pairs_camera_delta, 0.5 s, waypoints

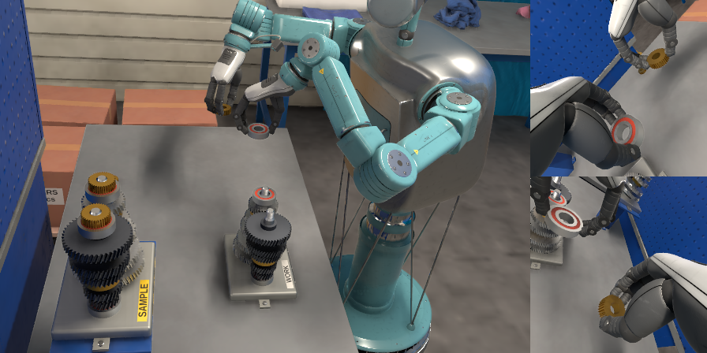R -98 -169 1346, -9 82 56, -52 44 -73, 29, tips 15 26 124, 22 70 125, 4 70 125. L -14 -110 1249, -10 82 57, 100 9 4, 41, tips 15 -19 124, 22 -75 125, 4 -75 125. Base. Camera 879, 10 -82 -57

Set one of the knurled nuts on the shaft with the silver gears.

R: position x=+1 y=+0 z=-1 rotation rx=+0.0 ry=-0.1 rz=+0.1 grip=-15 thumb thumb_x=+3 thumb_y=+30 thumb_z=-11 index index_x=-1 index_y=-20 index_z=-6 middle middle_x=+0 middle_y=-10 middle_z=-3 | L: position x=+1 y=+0 z=-1 rotation rx=+0.1 ry=+0.0 rz=+0.0 grip=-15 thumb thumb_x=+2 thumb_y=-30 thumb_z=-9 index index_x=-1 index_y=+18 index_z=-4 middle middle_x=+0 middle_y=+10 middle_z=-3 | base forward=+12 left=+88 turn_left=+14.5
